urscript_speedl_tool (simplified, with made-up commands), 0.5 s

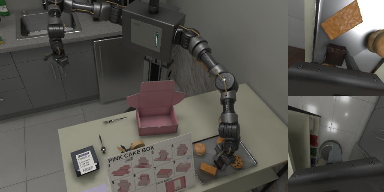R -471 1021 1199, 0 100 0, -71 0 70, 0. L 471 1174 655, 0 100 0, -38 0 93, 56. Base. Camera 1194, 3 71 70, 100 -5 0

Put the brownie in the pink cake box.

right: speedl(in_tool([0.000, 0.000, 0.000, 0.00, 0.00, 0.00]), a=5)
right: rq_move(255)
left: speedl(in_tool([0.000, 0.003, -0.103, 0.16, 0.00, 0.00]), a=5)
left: rq_move(139)
set_base([0.000, 0.000, 0.000])
